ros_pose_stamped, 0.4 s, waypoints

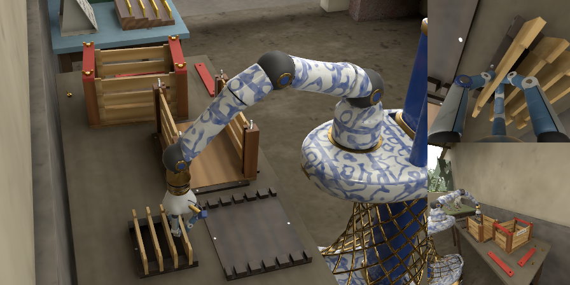R 617 101 831, 0 0 -100, 100 1 0, 5, tips 0 -15 146, 7 6 144, -7 6 144. Base. Camera 819 1202 1953, -21 -78 -59, -97 26 0
pose: {position: {x: 0.6170, y: 0.1015, z: 0.8310}, orientation: {x: -0.704, y: -0.710, z: -0.001, w: 0.000}}
gripper: {position: 0.0053}
thumb: {thumb_x: 0.0000, thumb_y: -0.0145, thumb_z: 0.1459}
index: {index_x: 0.0066, index_y: 0.0057, index_z: 0.1436}
middle: {middle_x: -0.0067, middle_y: 0.0057, middle_z: 0.1439}
base: {forward: 0.0000, left: 0.0000, turn_left: 0.000}

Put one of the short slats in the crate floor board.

pose: {position: {x: 0.6099, y: 0.0916, z: 0.9013}, orientation: {x: -0.761, y: -0.648, z: -0.001, w: 0.000}}
gripper: {position: 0.0000}
thumb: {thumb_x: 0.0000, thumb_y: -0.0005, thumb_z: 0.1389}
index: {index_x: 0.0026, index_y: -0.0041, index_z: 0.1397}
middle: {middle_x: -0.0027, middle_y: -0.0044, middle_z: 0.1399}
base: {forward: 0.0000, left: 0.0001, turn_left: 0.000}
